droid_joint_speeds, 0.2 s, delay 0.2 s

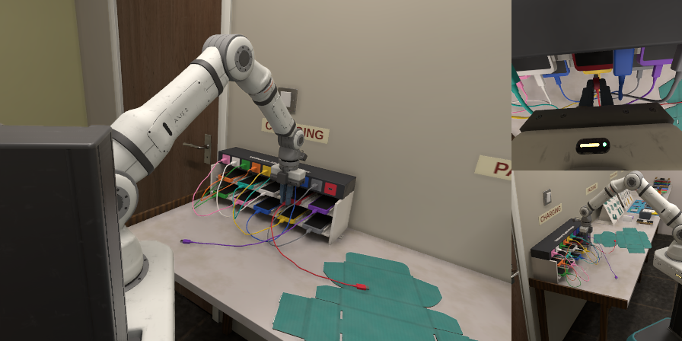R joints 55 46 86 0 46 -5, 420 -507 118, 2 -3 -100, -77 -64 0, 11. Torso joints 594. Base. Camera -480 -135 537, 91 -26 -31, -25 -97 7

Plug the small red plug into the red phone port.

[0.01, 0.05, -0.11, 0.00, 0.06, -0.01, 1.00, 0.000, 0.000, 0.000, 0.00]
